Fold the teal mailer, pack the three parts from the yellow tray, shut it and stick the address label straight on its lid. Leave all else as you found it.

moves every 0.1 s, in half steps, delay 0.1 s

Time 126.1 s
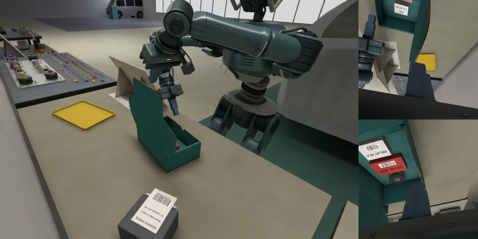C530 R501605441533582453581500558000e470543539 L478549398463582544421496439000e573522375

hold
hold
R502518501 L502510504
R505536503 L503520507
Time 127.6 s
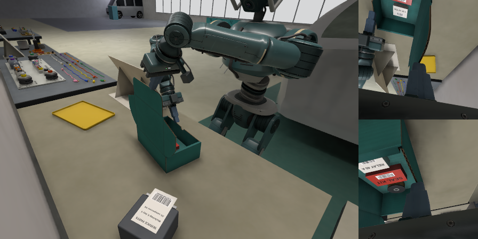C530 R501614441533582452581501558000e470547538 L479555399462582543421496439000e573525374

hold
L508510503
R502514501 L517510510
L524512515
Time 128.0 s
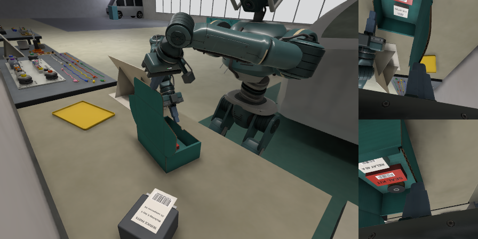C530 R501614441533581452582501558000e470547538 L480555400462581544421495439000e574525373

L526516519
L531520522497498500500
L536528526496498502500
L542540527494494505500
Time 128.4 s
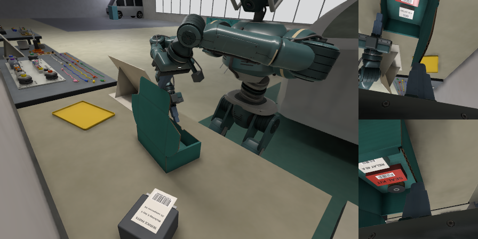C530 R501614441533581452582501558000e470547538 L487556404460581542422493438000e580525370

L542554527491490509500e555506478
L537576524490488507500e546506484
L526588519490488507500
L515582510493490510500
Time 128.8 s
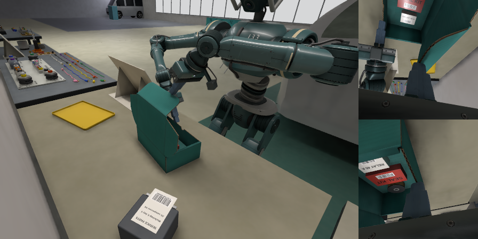C530 R501614441533581452582501558000e470547538 L495566410451580534427483434000e591526365

L505580503494494508500
L492572494
L482560487
L480544486
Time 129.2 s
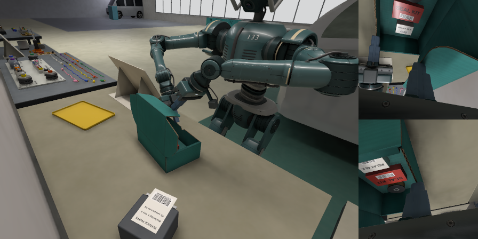C530 R501614441533581452582501558000e470547538 L495581411445578529431477432000e594532364

L485528490
L500494500
L514460508
L517430507501500498500
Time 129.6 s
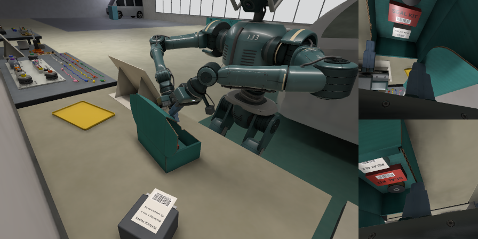C530 R501614441533581452582501558000e470547538 L494583410446579529431477432000e592534364

R502510501 L518418498503502495500
R495490504 L531432470e539472494
R484466508 L547454441502502497500e561486490
R463446510 L555474424e571500490
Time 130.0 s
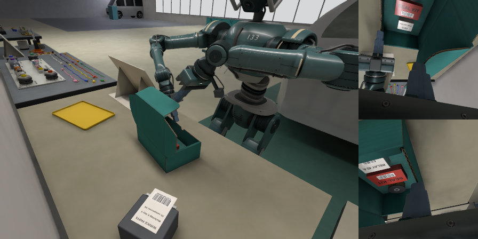C530 R500613442533582453581500558000e470546538 L500568406448579531429480432000e598528363

R442444515 L551490416
R424456520 L535508410
R414468520 L518524407
R412474520 L505532407502502497500
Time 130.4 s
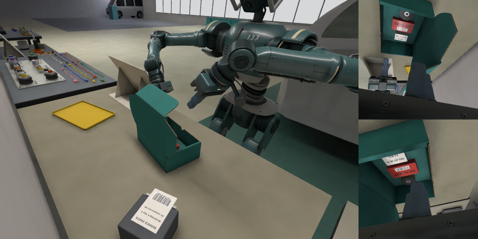C530 R487602445533582453581500558000e470542544 L510567387448580532429481432000e612530362

R410474522 L496540413505506493500
R411474525 L481546430508512486500
R413476526 L470548449512516479500
R413476529 L469550468513516482500
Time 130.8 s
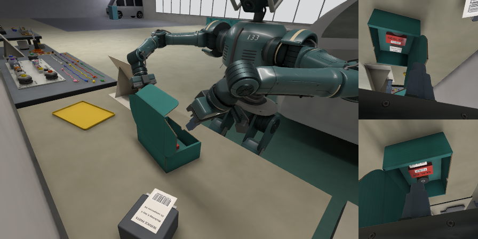C530 R467596450533582453581500558000e471541547 L508576369457581539423490436000e608534362

R417476527 L474552481509512487500
R427478516 L482548494
R439484503 L489540505
R454488489 L495524504
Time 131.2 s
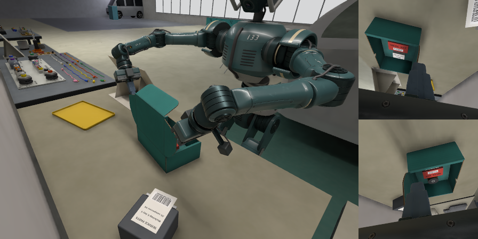C530 R450591455533582453581500558000e470540546 L502587367467582547418500442000e592539364

R467494481e495492462
R483498486
hold
hold
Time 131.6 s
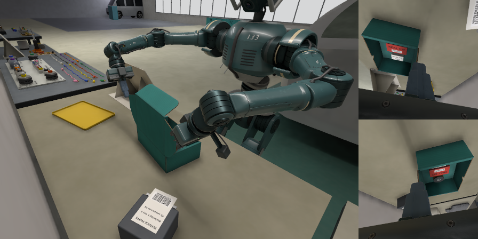C530 R444589452533582453581500558000e469539539 L502589367466582547419500442000e592540365

hold
R505498489 L496500509
R512498477 L491500516
R515498476501498498500 L490500517
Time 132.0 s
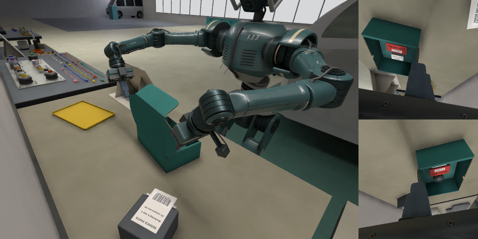C530 R445589450533582453581501558000e469539538 L501588368466582547419500442000e592540365

R513500482 L491502513
R509502491500500500500 L496504509
R512504497 L501504513
R520506500 L506504519
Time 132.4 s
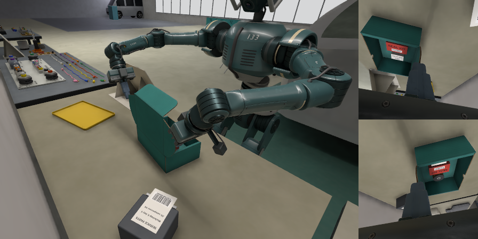C530 R446590448533582454581500558000e469539536 L501589370467582546419500441000e591540365

R525506503 L513506524
R529508508 L516508526e519496494
R531508508 L517508527
R534508507 L520508531
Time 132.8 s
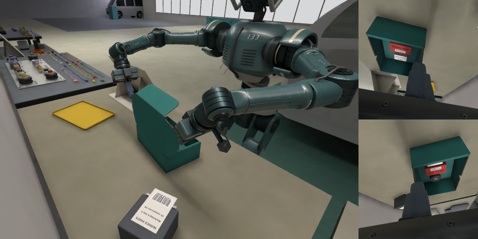C530 R451590450533582453581501558000e470539540 L504589373466582546419499441000e595540364

R540508506 L519506536
R548506502 L516506543
R551504497 L512504548
R553504488 L506504553
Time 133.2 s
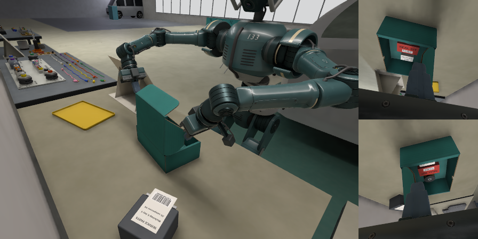C530 R459590452533582454581500558000e470539546 L508590381466582546419499441000e601539362

R552504478 L498502558
R549502469 L486502557
R544500460 L476500554
R536500457e495492469 L470500545
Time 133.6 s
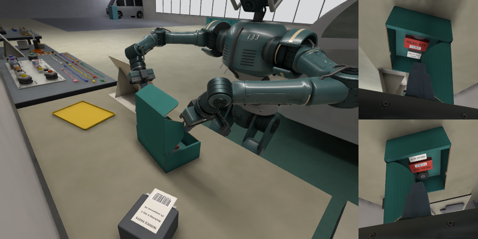C530 R470590447534582454581500559000e470539546 L507590393466582546419500442000e601539362

R527502458 L469500537
R518500461 L470500528
R510500473 L476500517
R494498505 L504498491e504492498
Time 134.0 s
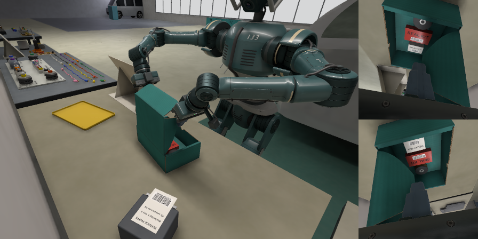C530 R475590438534582454581500559000e469538539 L501590400467582546419500442000e594539364

R476498540499500502510 L530498465500500500510
R466496557497494505509e505498545 L542496451498506503509
R463498555495486507523e507496542 L540498447495512507523
R459500544492478511500 L530500445493520513500
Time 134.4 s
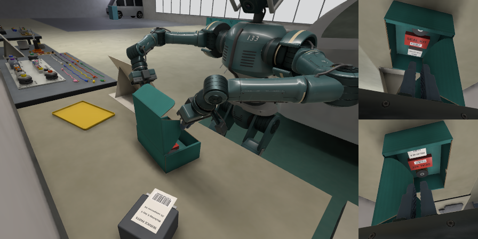C530 R470590447533582454579503561008e470538544 L507589392467582546417498444008e599538363

R457500533490472515530 L517500448488528516531
R460498511488470516500 L497500459487532518500
R465496487487470518530 L475496473487532518531
R470496469487470518500 L461496482488530516500
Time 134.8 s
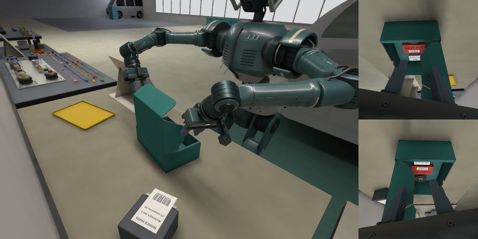C530 R461589451534582453564517575044e471539548 L509589382466582547409483463042e603539362

R473496459487470518526 L453494486487530518528
R476494458488472516500 L454494489488528516500
R478494465491476516500 L460494491488522513500
R487496481496486509500 L476496495491512509500
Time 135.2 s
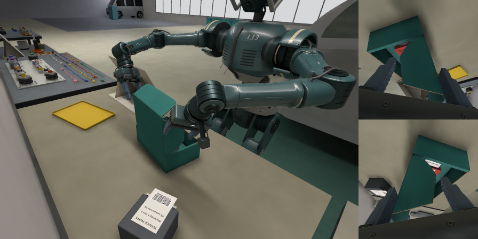C530 R454588442533582453541532586074e469541536 L498587379466582546406468488074e591540365

R496498492498496503500 L491498499498504503500
hold
hold
R505498486 L490500510
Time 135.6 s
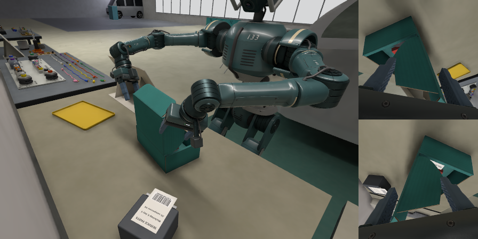C530 R454588441533582453538534586074e469541535 L497587379466582546406466490074e590540365

R513498475501500498500 L483498520501500498500
R522500479500500500500 L490500527500500500500
R529504491498500503500 L501504533498500503500
R537506492 L505506538
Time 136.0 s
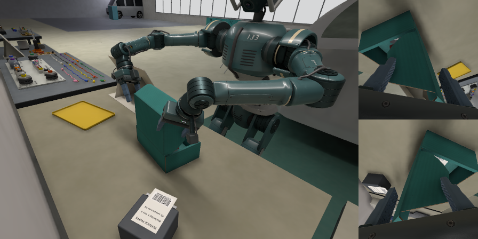C530 R457588437533582453539534586074e469541532 L495587384466582546406466490074e588540366

R540508489498500503500 L500508542498500503500
R537508482498500503500 L493508541498500503500
R534508480498500503496e499496494 L492508539498500503496
R532516493495500507500e501498513 L505516531495500507500
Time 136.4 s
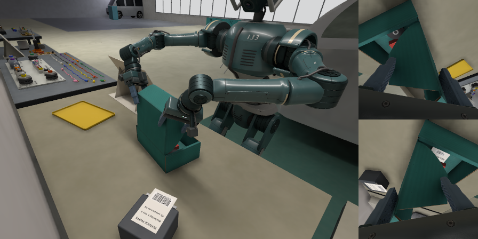C530 R466589435531582452537536585074e469541534 L494589392464582544407464491074e590541365

R531526512492500511500e503508534 L520524524492500511500
R531536522489498512500e504512542 L529532521491500513500
R529542521489498512500 L529540521492500514500
R524548517490500515500 L524546517491500516500
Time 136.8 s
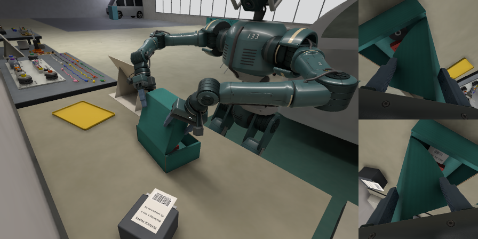C530 R472595437524581446534545583071e470542540 L499595398457581539411456493071e595542364

R521550515491500516500 L521548515490500515500
R515546513492500514500 L516546512491500513500
R509542509492500511500 L510540507492500511500
R503526502 L504524505
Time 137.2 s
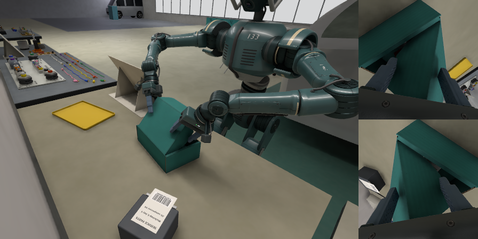C530 R476605440515578440529555579071e471545546 L503604401448578533416445497071e602546363

hold
hold
hold
R494500501507488510500 L514494480502494494493
R489500502513476519500 L530484462505488486478
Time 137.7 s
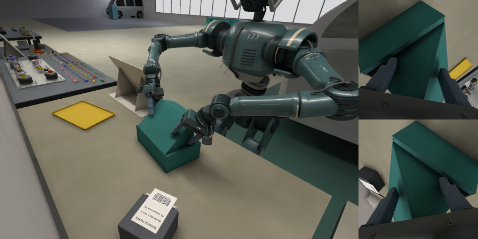C530 R477607440514578439528556578071e471547548 L503606401446578532417444498071e603547363

R488500503515472520500 L544468460506486482500
R487502505515472520500 L553456474501490481473
R485502507516472522500 L555444505492498484500e531454495
R485504507515474520500 L554438534485506487477e517452497
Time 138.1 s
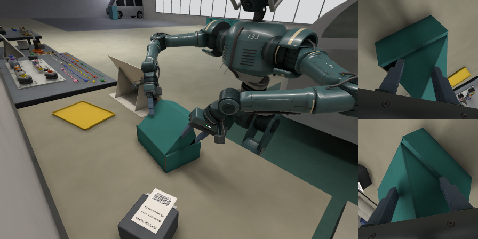C530 R474606441513585448504552586071e470544543 L512600394453583530412454489043e611542362

R492504504511482513500 L544444556482512487500
L529458570480512486485
L507480583482512487500
L489500591484510488489
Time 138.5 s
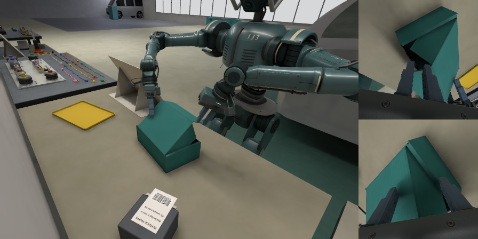C530 R473606441510589456487545588071e470543540 L522588405463591521407463500011e610534362

L481512592485510487500
L479522584484510488500
L480548555483504503500
R499502502 L482570522484496516500e461526514
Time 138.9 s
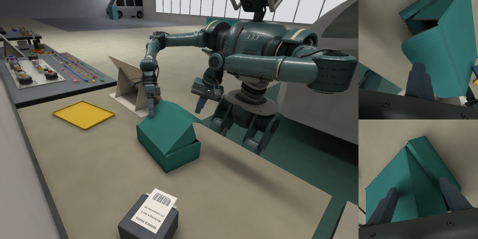C530 R473606441510589456487545588071e470543540 L519590424473596512405472511000e588530366

Re500496497 L480568498486494520500e479530505
L473554486490496517500e488528503
L472538480493498513500
R500502500 L477526481495498507500
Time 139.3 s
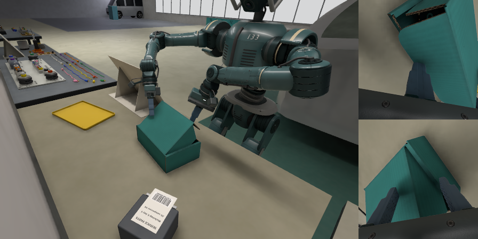C530 R473607441510589456487545589070e470542540 L514604426462592501408462512000e581536369

R503506502 L487522488
R510516507e501498506 L498528499
R511522508 L503526502
R509524509 L507522505
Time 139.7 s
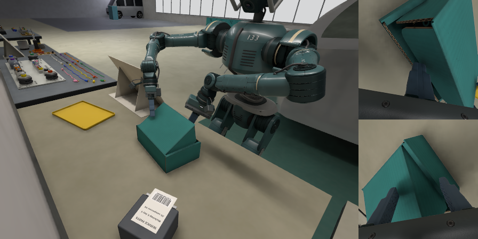C530 R474608442510589456487545589070e470543540 L511609424459591498409459512000e580539369

R509528509 L508518503
R509530509 L507510505
R505522506
hold
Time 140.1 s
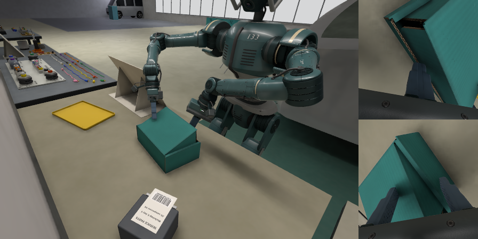C530 R475612443510589455488546588071e470544541 L513614425459591498409460512000e580542369

L500498500
R500506503
R500508503 L503500500501500498500
R502516504 L513496499506502492500
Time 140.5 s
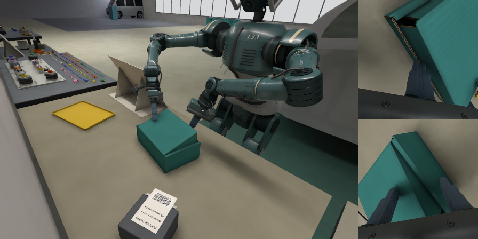C530 R476613443510589455488546588071e470545541 L513613425459591498409459512000e580542369

R504524505 L522490501512506484500
R502526504 L526488501515506479500
R502524504 L527490500515506479500
R499516504 L526490501514506480500
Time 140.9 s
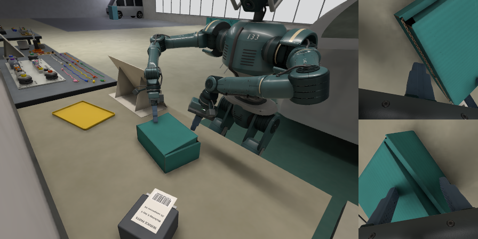C530 R476617444510589456488545588071e470546541 L517612425469595506406468512000e583539368

L523490502512506484500
L514494500507504490500
hold
hold
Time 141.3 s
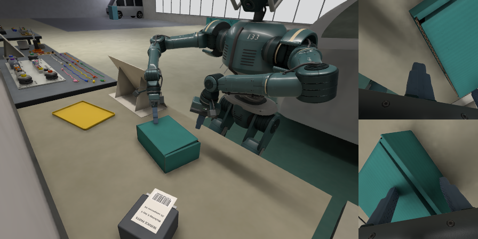C530 R476618444510589455487546588071e470547541 L522610425480597516403478514000e586538367

hold
hold
R499514502
R499522502
hold
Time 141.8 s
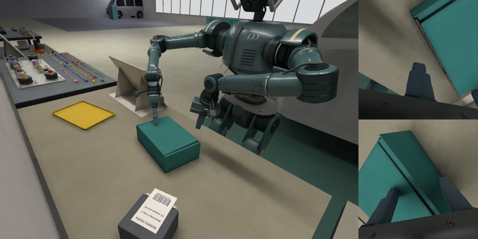C530 R476619444510589455487546588071e470547541 L522610425480597515403478514000e586538367

hold
hold
R497484500 L492496480495514497510
R494460498504498501476 L484490461489528495508
R488452489506488502500 L479488453486534495500
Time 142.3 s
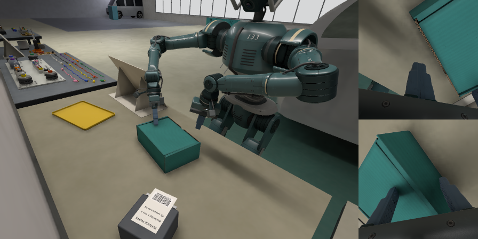C530 R476619444510589456487545588070e470547541 L521609423482597515404479518003e585537367

R484464484511476505460 L482490453486536495500
R481472479515470506460 L482490453484534491500
R479474475515470506460 L482490453481532492500
R479476475513470507466 L484492454481532492505
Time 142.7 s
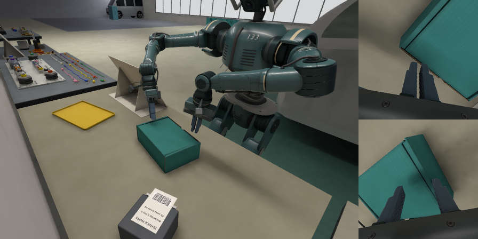C530 R472610440514593466470536588039e469542531 L516607412491599506413489547006e582533368

R479476478511470508465 L484494454481530492508
R479476478511470508500 L483496456479530492500
R481480479511474508500 L483496456477530491500
R489490487507484505500 L484496457477530491500
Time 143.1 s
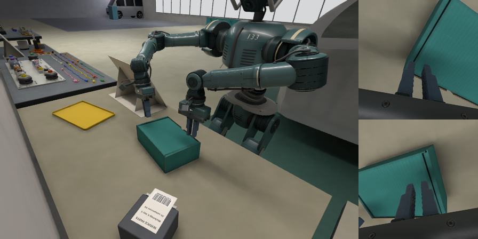C530 R468605436515596476451528582007e470540523 L513606403496600494424501565014e578531370

L485498455477528491505
L484500457477528491500
R500500500 L484502457477528491500
L485504455477528491500
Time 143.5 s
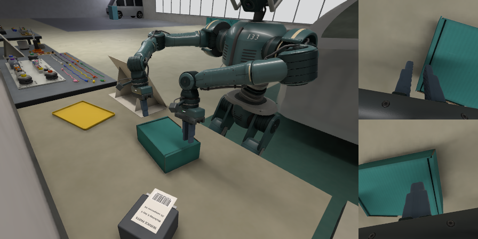C530 R467604434515597480444524579000e470539519 L510605393500597477441518578019e573529373

L485506455477528491505
L486506458477528491500
L486506458476528493500
L487506456476528493500e483492513
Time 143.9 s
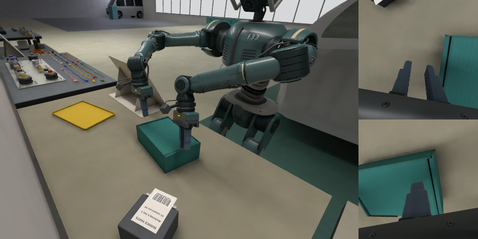C530 R467604434514597480444524579000e470539519 L506606384500592460460536584024e570528376

Re500492500 L486508458476528493504
L484508457477528494500
L485508455479530492500
L487508456479530492500
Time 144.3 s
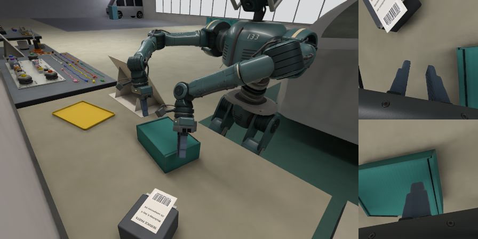C530 R467603434514597480444525579000e470538519 L503608374495583445481553582028e567527378

L484506457480530493500
L484506457480532493500
L484506457480532493500e511510491
L484504457483532496500e519518484
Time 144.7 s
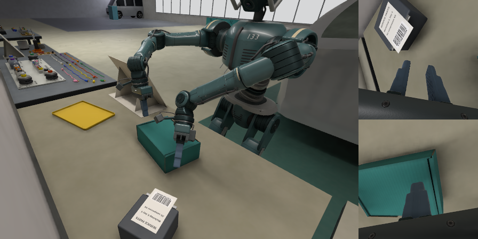C530 R467604434514597480444525579000e470538519 L500610364485574435504567575028e567527378

L484504457485532497500e522512484
L486504458485532497500e520508485
L487502463488528496500e514500490
L492500477492518497500e509498494
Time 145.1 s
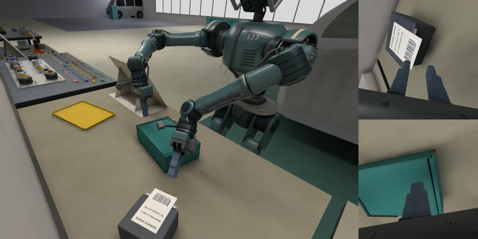C530 R467604434514597480444524579000e470538519 L496610354471566431523575562028e571530375

hold
L500502500
hold
hold
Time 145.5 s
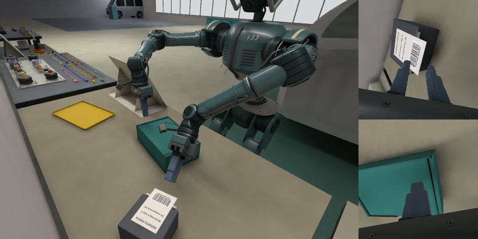C530 R467604434514597480444525579000e470538519 L495611352466564431529577557028e572530374

hold
L494510488500500500497
L490522476500500500494
L488526472
L487524473
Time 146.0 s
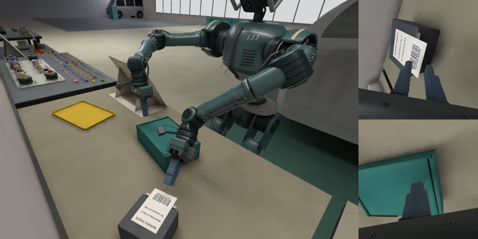C530 R467604434514597480444525579000e470538519 L494613349466564431529577558022e571532374

L488520479
L492514484500500500488
L495500489
L496486492500500500487
